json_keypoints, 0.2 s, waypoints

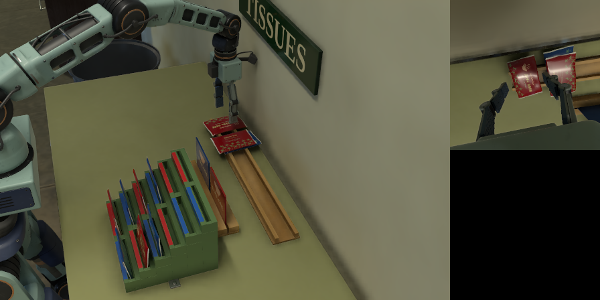R 649 258 77, 0 -1 -100, 11 -99 1, 89. Base. Camera 218 -1031 971, 25 75 -61, 95 -32 -1
{"arm": {"points": [648.9, 259.3, 197.0, 643.0, 312.5, 76.6, 654.8, 204.4, 77.4]}, "base": [0.0, 0.0, 0.000]}

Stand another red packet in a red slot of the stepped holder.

{"arm": {"points": [643.2, 258.2, 183.0, 637.3, 311.4, 62.6, 649.0, 203.3, 63.4]}, "base": [-0.2, -0.2, 0.000]}
